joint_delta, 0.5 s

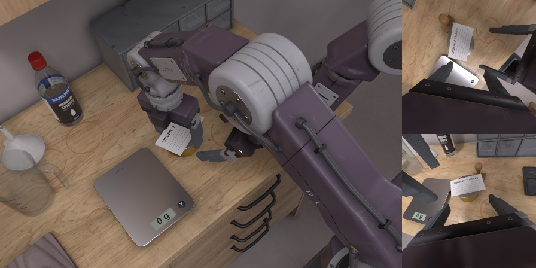R joints -40 59 106 25 -31 -9, 511 121 1003, 66 28 -69, 39 -92 0, 110. L joints 4 51 74 5 53 -74, 536 201 1070, 3 -7 -100, -92 -39 0, 88. Torso joints 830. Camera 114 416 1794, 45 -29 -84, -63 -77 -7

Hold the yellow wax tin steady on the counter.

done
